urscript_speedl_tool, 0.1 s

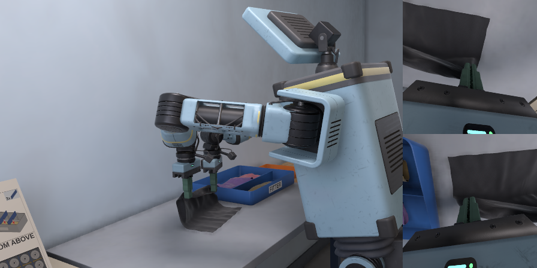R 28 443 1627, 0 100 0, -30 0 -95, 3. L -67 420 1472, 0 100 1, -51 1 -86, 2. Base. Camera 534, -1 14 99, 100 5 0

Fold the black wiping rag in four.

speedl(in_tool([0.092, 0.028, -0.024, 0.01, -0.03, -0.08]), a=5) # right
rq_move(248) # right
speedl(in_tool([0.099, -0.004, -0.022, 0.00, 0.00, 0.00]), a=5) # left
rq_move(255) # left
set_base([0.000, 0.000, 0.00])
